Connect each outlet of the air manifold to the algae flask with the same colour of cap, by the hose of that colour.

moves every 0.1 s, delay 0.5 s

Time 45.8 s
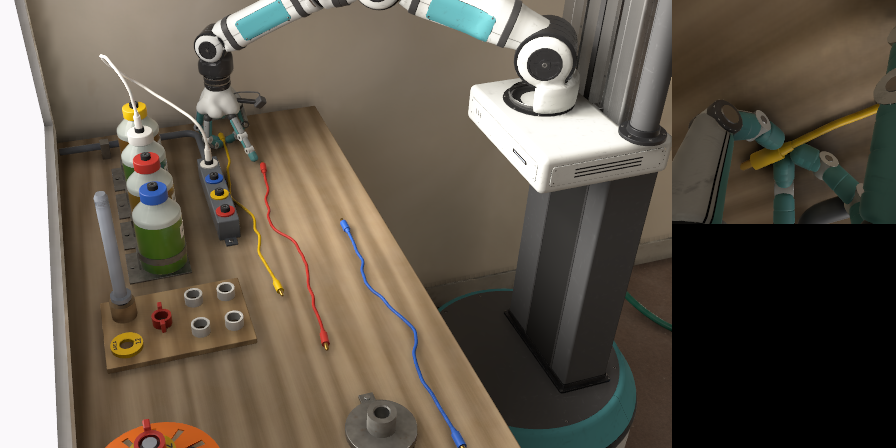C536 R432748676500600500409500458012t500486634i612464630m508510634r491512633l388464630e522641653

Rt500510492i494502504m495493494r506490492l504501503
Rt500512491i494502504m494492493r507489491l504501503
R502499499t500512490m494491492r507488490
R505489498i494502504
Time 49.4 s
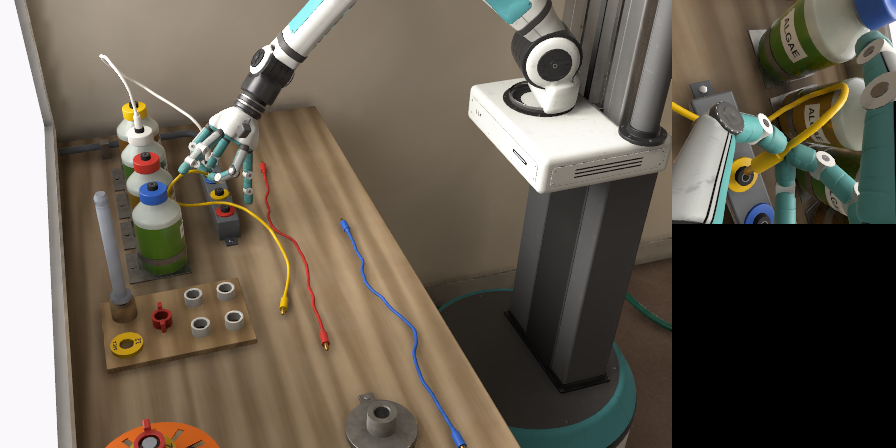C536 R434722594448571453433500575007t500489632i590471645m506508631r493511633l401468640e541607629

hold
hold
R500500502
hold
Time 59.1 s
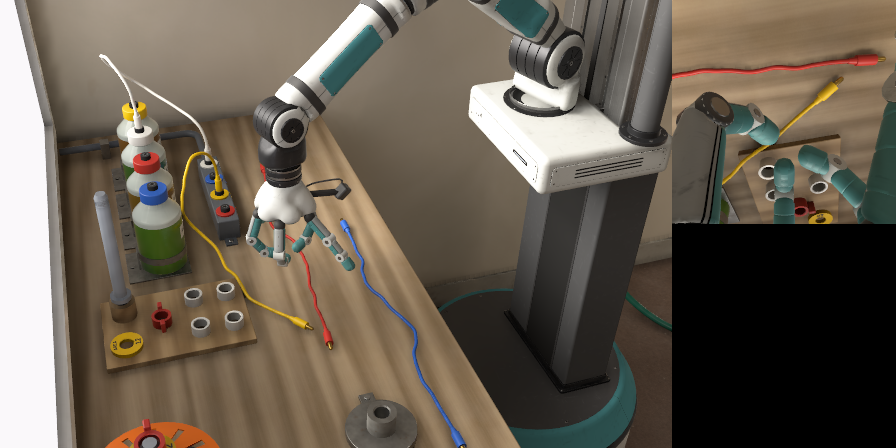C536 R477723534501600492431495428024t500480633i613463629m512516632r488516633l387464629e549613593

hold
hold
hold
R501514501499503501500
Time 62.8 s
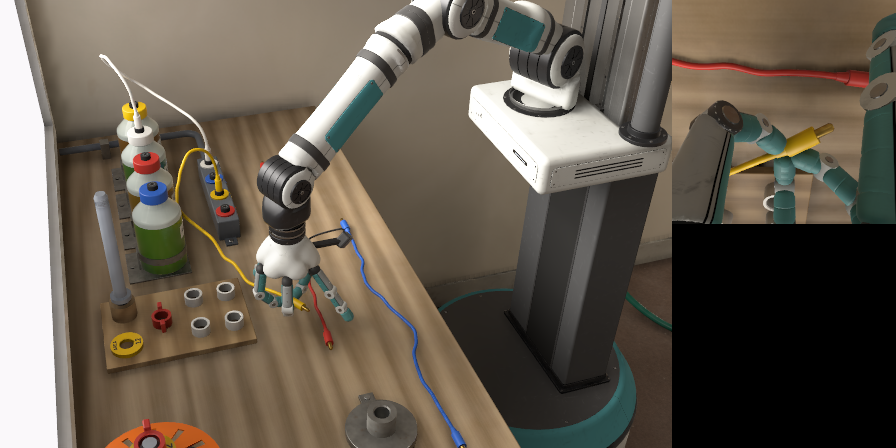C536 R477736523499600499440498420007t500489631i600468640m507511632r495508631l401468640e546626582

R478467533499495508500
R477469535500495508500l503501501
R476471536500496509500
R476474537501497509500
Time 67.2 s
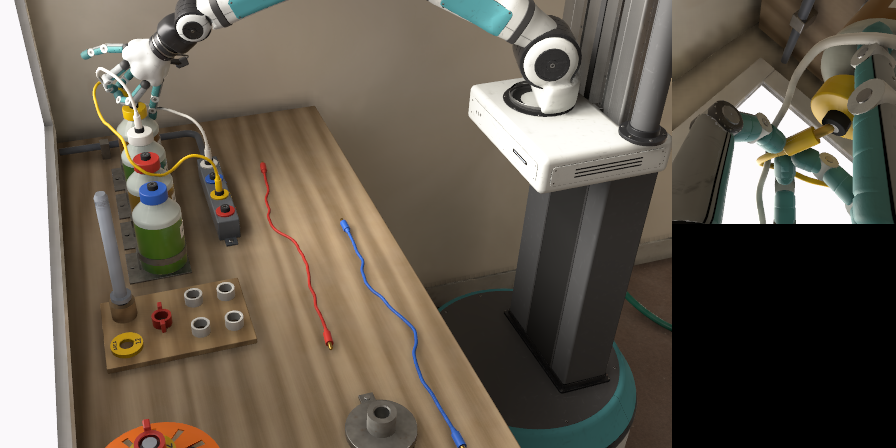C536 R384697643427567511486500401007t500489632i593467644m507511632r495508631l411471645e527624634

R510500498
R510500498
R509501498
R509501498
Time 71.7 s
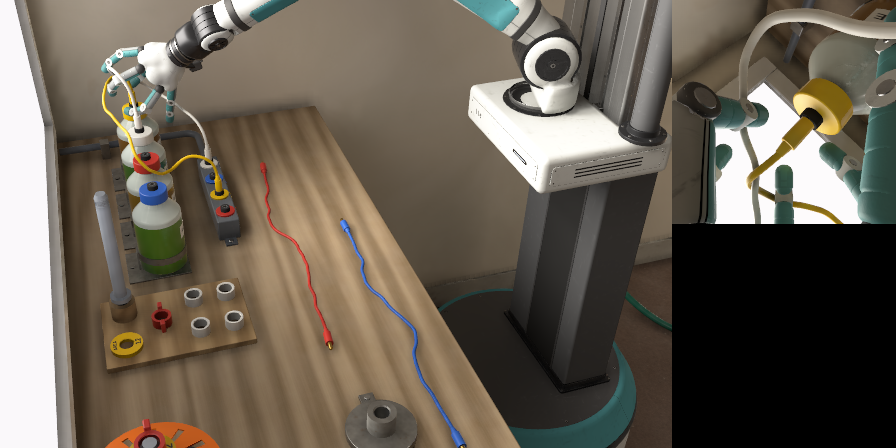C536 R390696641422561514485504401062t500464642i606466636m525534647r477531645l443481652e533617633

R529467496498500487500i498500501l506502497
R528462496498500485500i494501503
R525458496497500484500i493502504
R520456497497500484500i493502503
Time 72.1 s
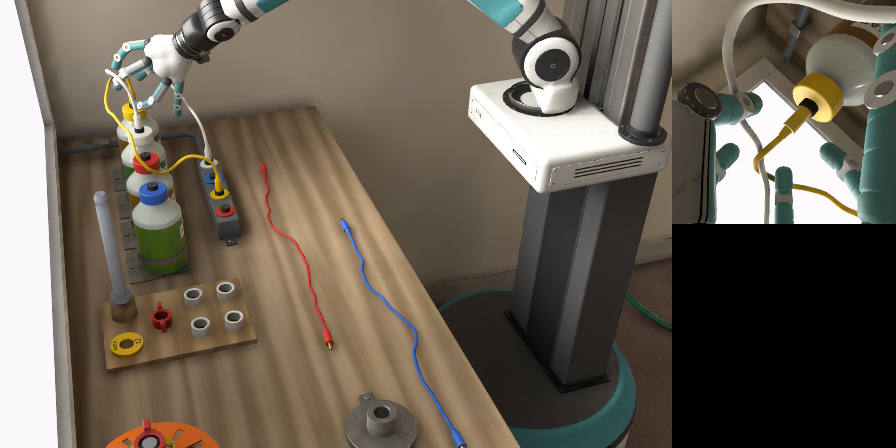C536 R396691640425564514485505401069t500457646i604467637m525534647r475534646l451484650e537612632

R515455499498500484500
R510457500498500487500
R506464501499500493500
R503475501500500497500
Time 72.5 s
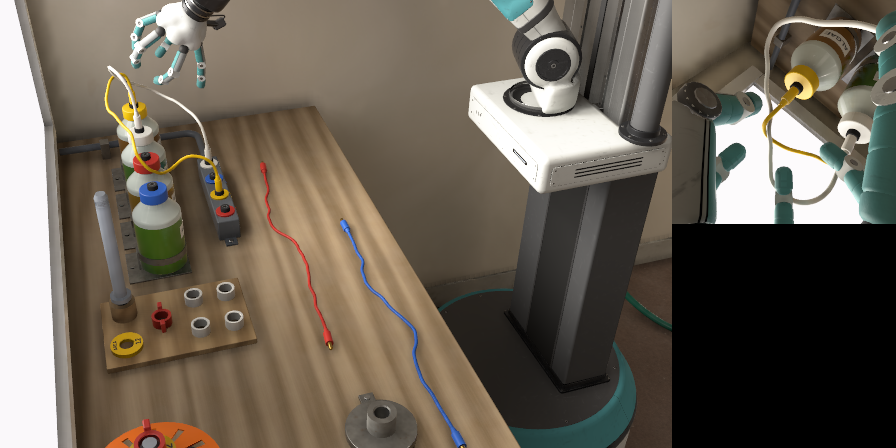C536 R410674638441580512486504401070t500457646i599468640m525534647r475534646l457486646e547603632

R502487501
hold
hold
R513500504498504500500t500500498i518494488m500500498r500500498l477493503
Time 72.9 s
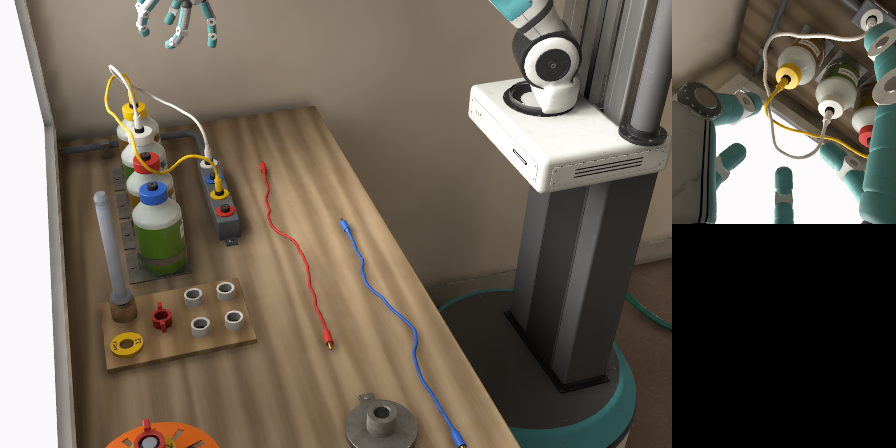C536 R415658637456589509487503401070t500457646i595469641m525534647r475534646l457486646e545604632

R526501508495509499500t500504494m498497494r502497494l430477483
R537502512494513498500t500507491m496494491r504495491
R542507513493516497500t500510488m494493488r506493488l454485479
R543514513492517496500t500510492m494492492r506492492
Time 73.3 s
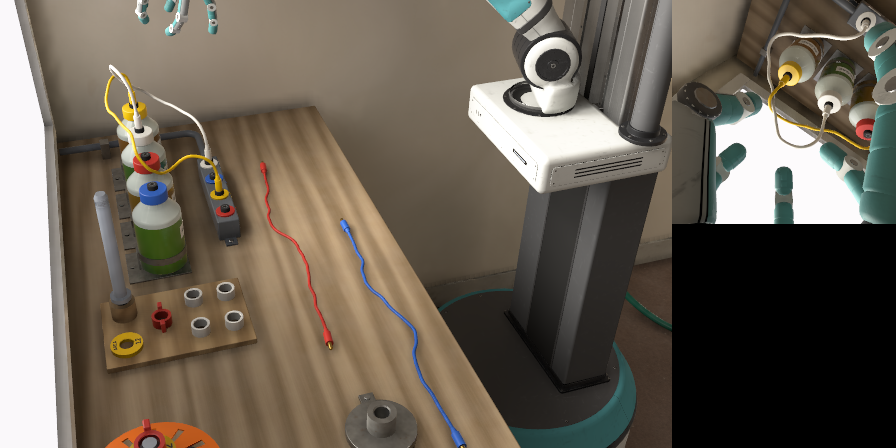C536 R415653637457590509487504401070t500457646i595469641m525534647r475534646l457486646e544605632

R540519512493517496500t500509495m494492495r506492495
R536525511493517495500m494491498r506491498
R533530509493516494500t500504500m496495499r504495499
R528535508494516494500t500503500m497496500r503496500
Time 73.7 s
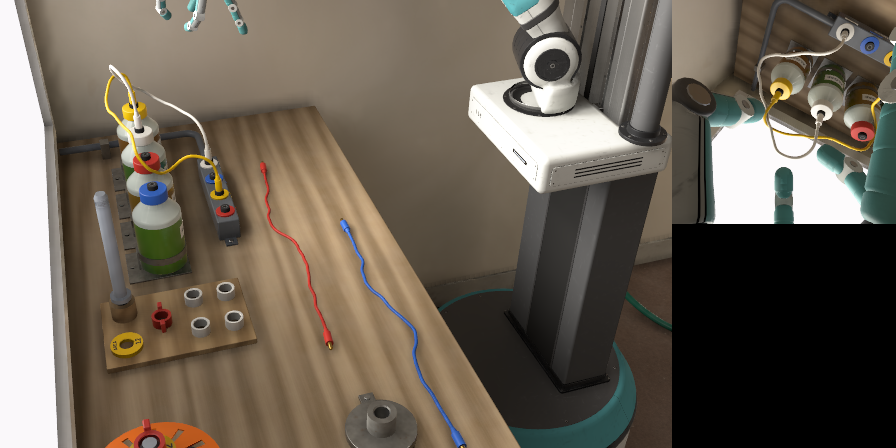C536 R430656642461592509469496405055t500464637i612463630m521528638r479529638l392465633e556596634

R523539506494517494500t500505500m497497500r502497500
R518542505494517494500t500506500m498497500r502497500
R515544504494517494500t500506497i498501501m497496497r503496497l502501502
R511545503495517494500t500501500i500500499m499499500r501499500l500501500
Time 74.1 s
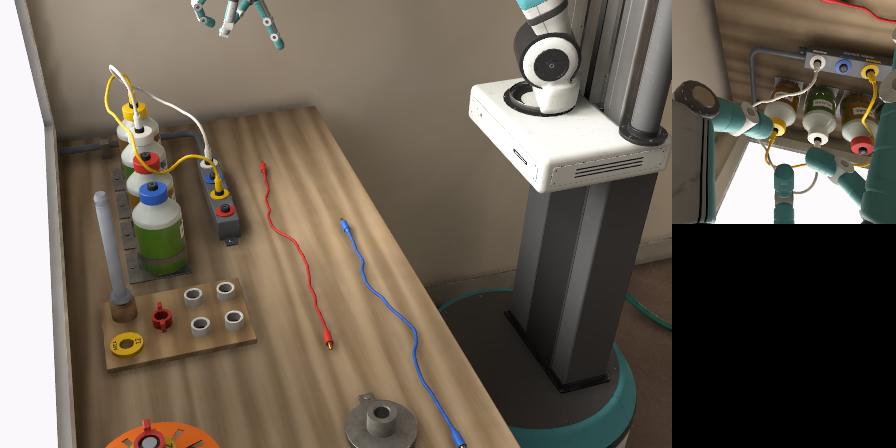C536 R446667646469595507445489417034t500473633i612463629m514519633r486520633l387463629e566591635

R508546502496517495500t500501499i501500499m499499499r501499499
R506548501496517495500t500506497i498501502m497495497r503496497l503501503
R504549500496517495500t500500501i501500500m501500501r500500501l499499499
R502549500496517495500
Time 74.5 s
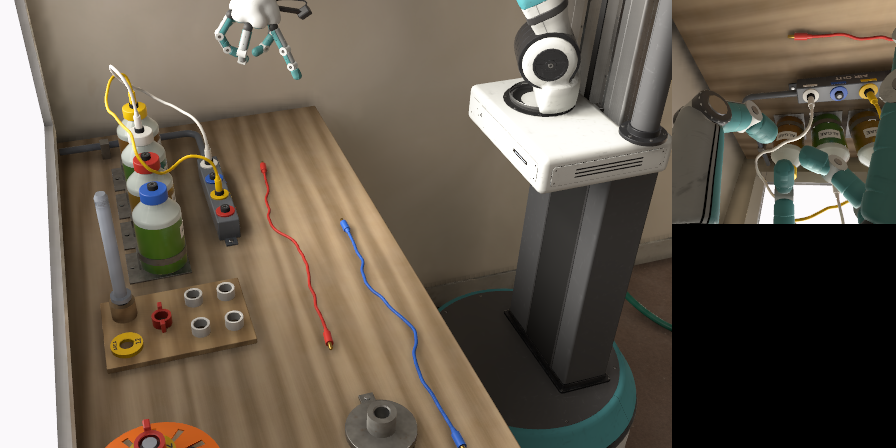C536 R455686648480598505425488436025t500480632i612463630m512516632r488516632l387463629e564592636

R501548500496517495500m502503502
R500546500497515494500
R499543500498512494500r499501500
R500536500499506496500
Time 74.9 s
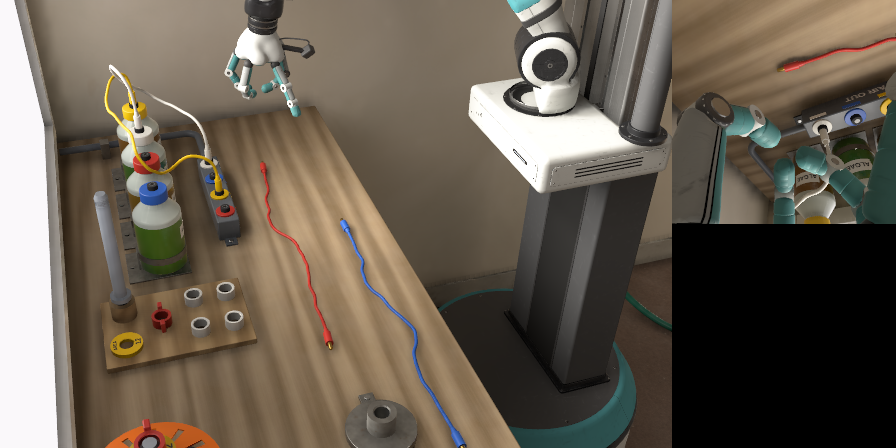C536 R457704649488599504411491455018t500483630i611464630m510514631r490514630l389464630e557596637

R501526500
R501513500
R501504500
hold
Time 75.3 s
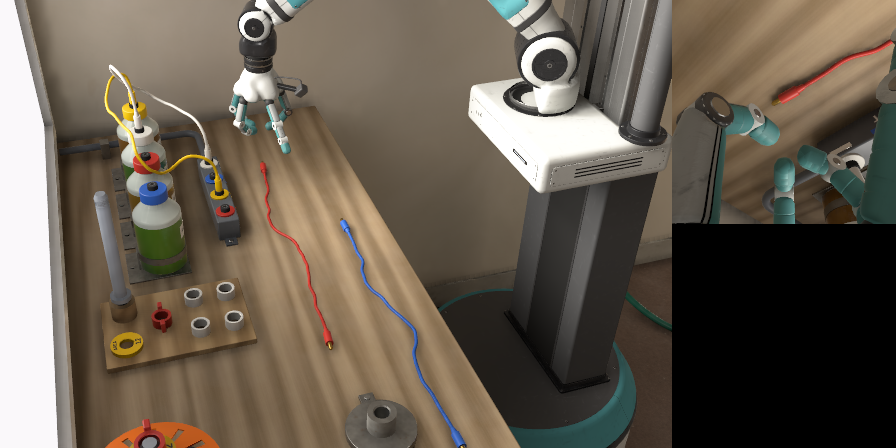C536 R457726648498600500402498479023t500480633i613463629m512516632r489515633l387463629e544605639

hold
R503514489500502500500
R504528479500503500500
R504527484
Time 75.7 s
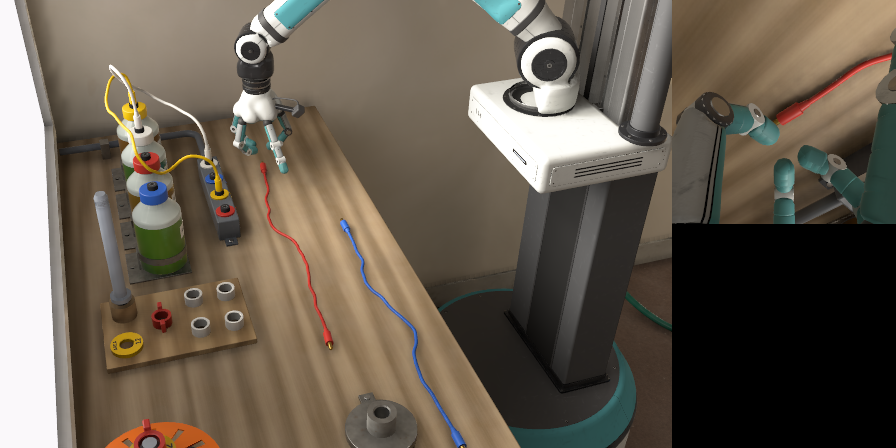C536 R457736648500600500402500482024t500480633i613463629m512516632r488516632l387463629e538611640

R502517495
R501509500
R501505501
hold
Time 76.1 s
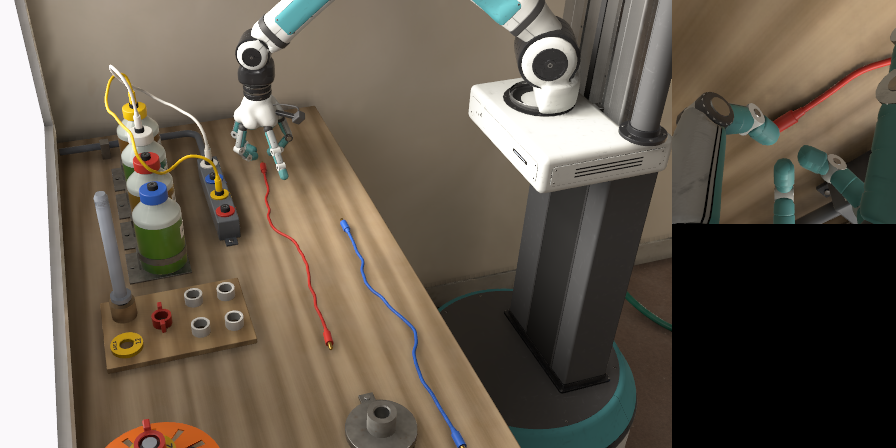C536 R458741645500600500401500484024t500480633i613463629m512516632r488516632l387463629e537612639

R501500500
hold
hold
Rt500502500m499499500r501499500
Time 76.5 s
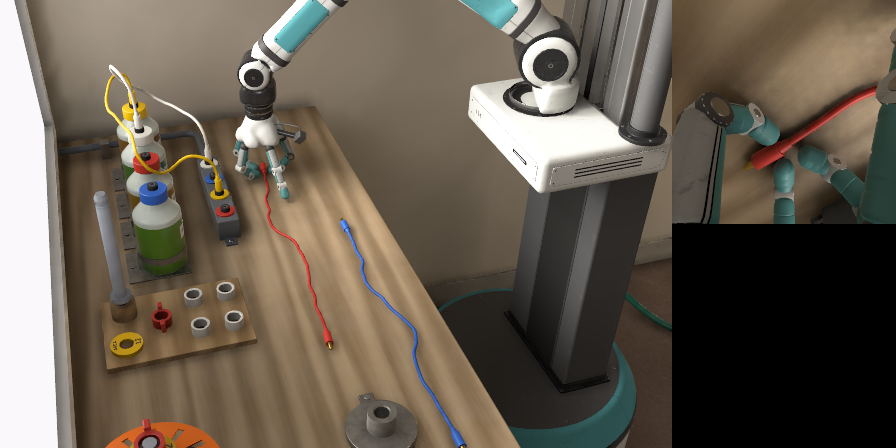C536 R458748642500600500401500484024t500480633i613463629m512516632r488516632l387463629e533616637

Rt500505500m497496500r503496500
hold
Rt500505500m497496500r503496500
Rt500505500m497496500r503496500
Rt500501500m497496500r503496500
Rt500499500m497496500r500500499
Rm497496500r499500499
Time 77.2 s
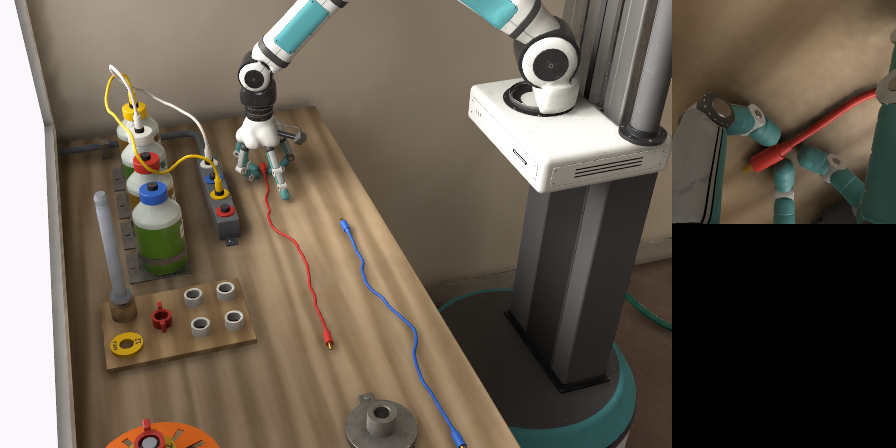C536 R458748642500600500401500484021t500482633i613463629m511515633r489515633l387463629e533616637

Rm497496500
Rt500504498m499498498r502496498l501500501
Rt500509494i497501502m497495494r506493495l505502505
Rt500513490i494502505m494492491r508489492l506502505
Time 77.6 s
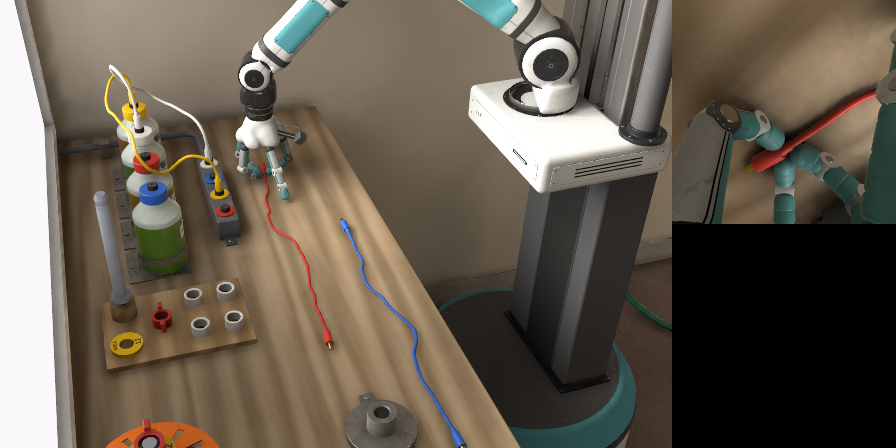C536 R458748642500600500401500484012t500486633i613463629m508510633r492512634l387463629e533616637

Rt500513490i494502505m494491491r508489491l506502505
Ri494502505l506502505
Ri494502505m494492492l506502505
Ri494502505l506502505
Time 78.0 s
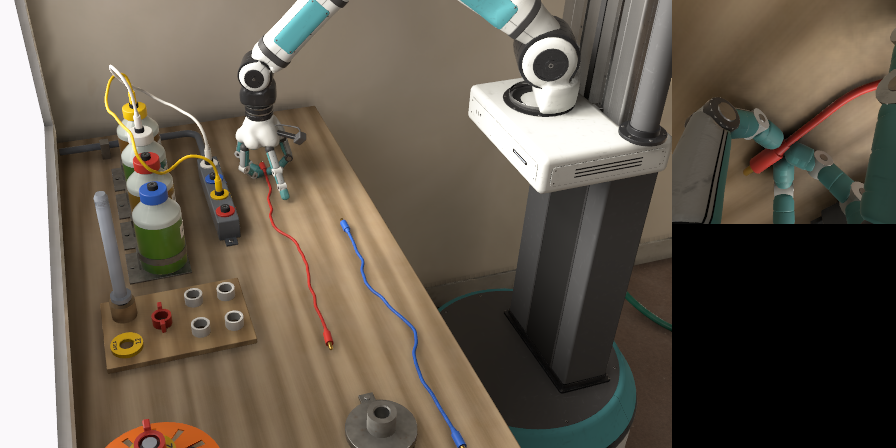C536 R458748642500600500401500484010t500485633i613463629m505507633r491512633l387463629e533616637

Ri494502505l506502505
R500498500
R500487500i494502505l506502505
R500475499500501501500
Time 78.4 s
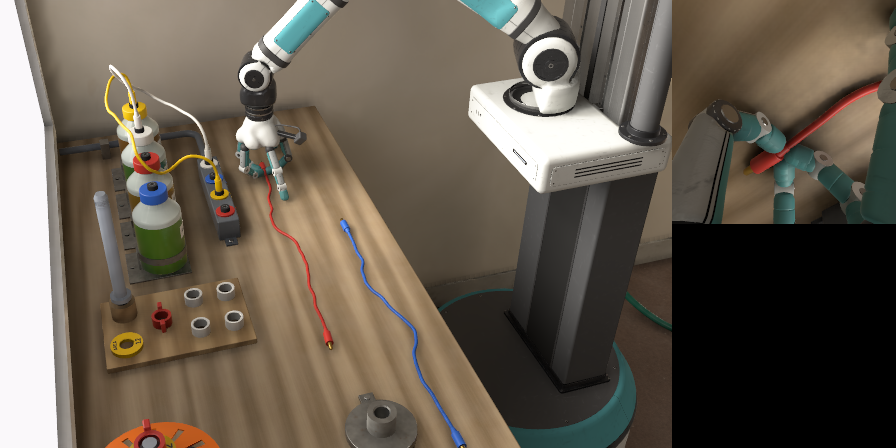C536 R458748642500600500401500484006t500488631i607465634m505507631r493510632l393465634e533616637

R501469497497503505500
R501469495494506509500
R501471495492510509500
R500474493490512508500
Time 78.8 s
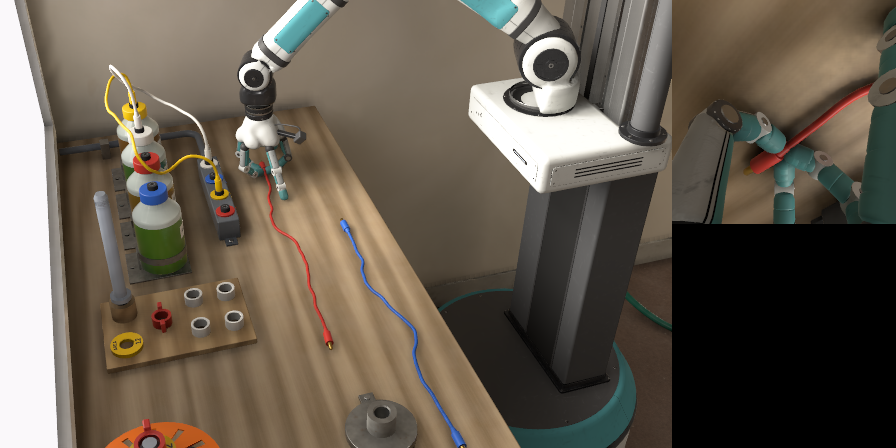C536 R458748642500600500401500484006t500488631i605466636m505507631r493510632l395466636e533616637

R498475491489512507500
R498475489488512507500
R499476487488512507500
R498476485489512508500
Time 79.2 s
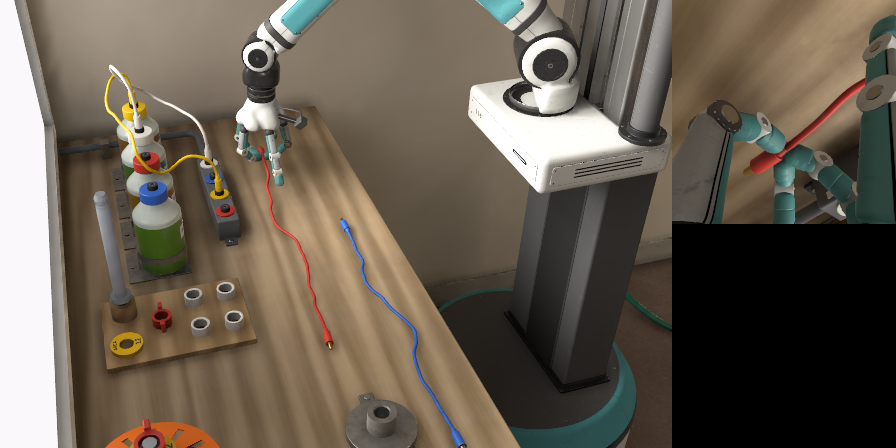C536 R458736641493600496401493489006t500488631i599468641m505507631r493510632l400467640e541608637

R497477481489511508500
R496478478488511507500
R495479476488512506500
R494481473488512506500
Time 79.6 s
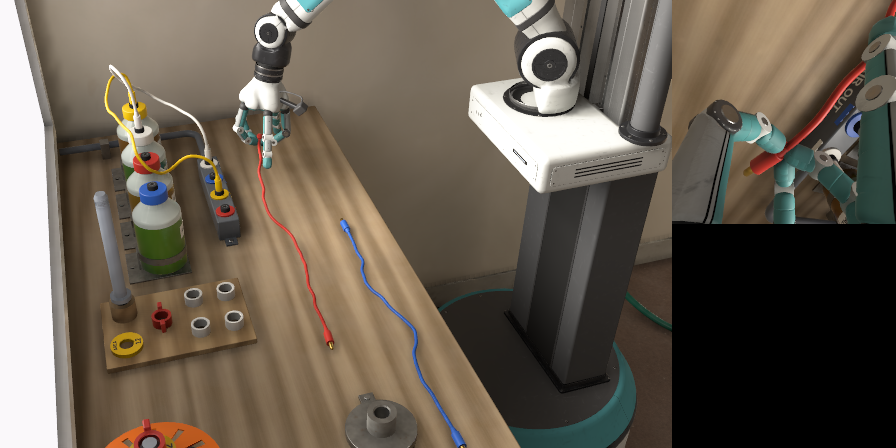C536 R457725636480596483402481510006t500488631i599468641m505507631r493510632l400467640e549601639

R493483470487512506500
R493486467487512505500
R491490464487512504500
R490494461487512503500
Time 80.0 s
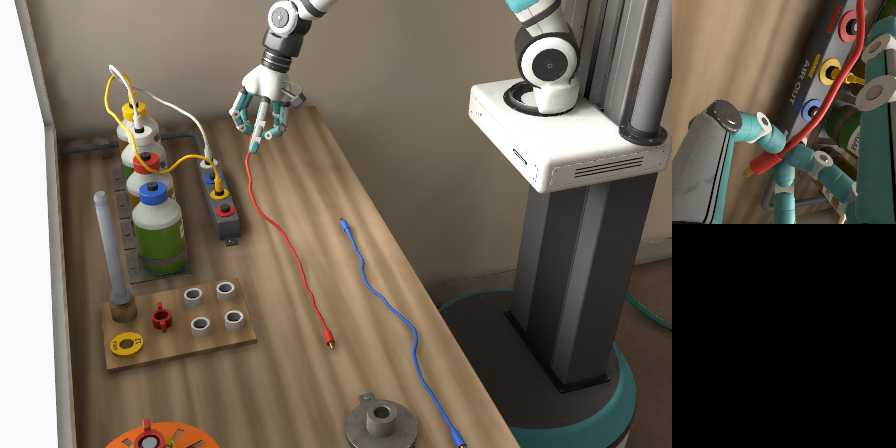C536 R455715628465589472409474531006t500488631i599468641m505507631r493510632l400467640e556596637

R488499460488513502500
R487504460488514501500
R487510461489514499500
R487516465489514497500
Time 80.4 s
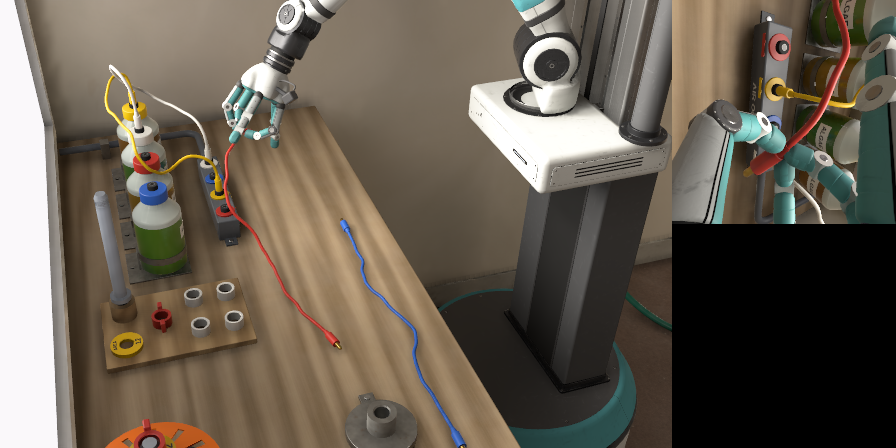C536 R451707614452580464419475553006t500488631i599468641m505507631r493510632l400467640e561593634

R487523470491512495500
R487527476494510495500
R489526484496506497500
R492521491
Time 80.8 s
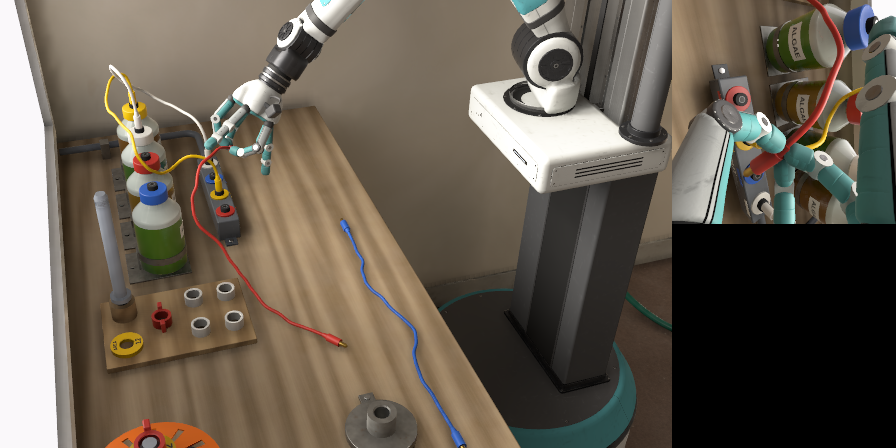C536 R445707596442571461432484572006t500488631i599468641m505507631r493510632l400467640e558595628

R496512497
R500503500500500500500
hold
hold
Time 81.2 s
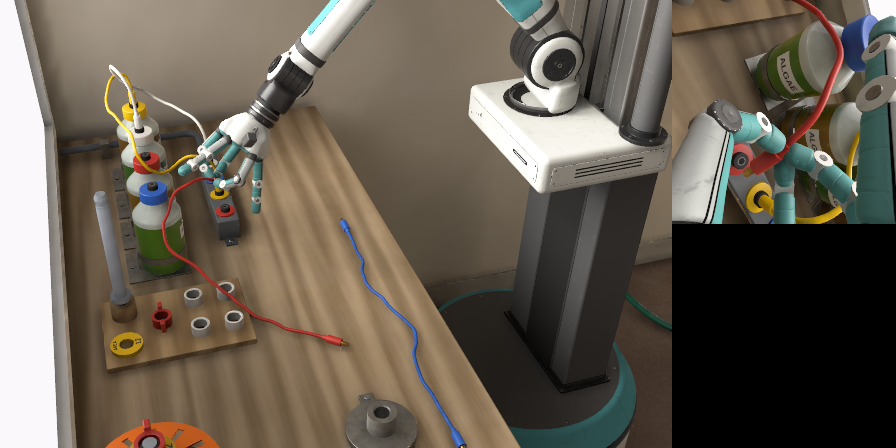C536 R438719581440571463447499585006t500488631i599468641m505507631r493510632l400467640e546604620

hold
R498503511
R495507519
R497508515t500510492m495492493r506491493l501500501
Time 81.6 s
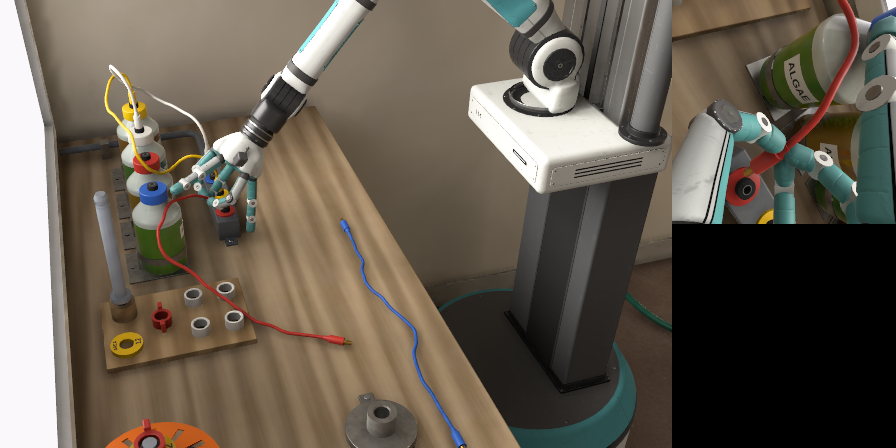C536 R436724579440571463448500585006t500488631i599468641m505507631r493510632l400467640e544606619

R501506506m495493493
R503504502t500510493
R503504502
R504504503l499500499
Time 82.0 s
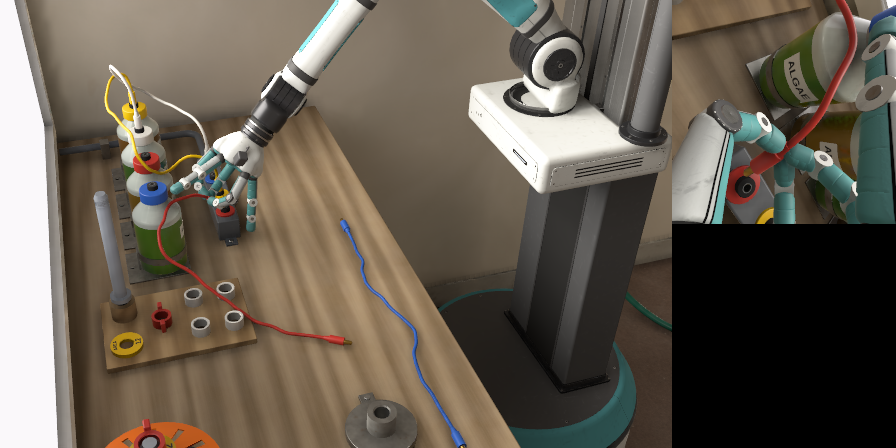C536 R436724581440571463448500585006t500488631i599468641m505507631r493510632l400467640e544607620

R504503503
R504501504499500501500
R505500505
R506500506500500501500
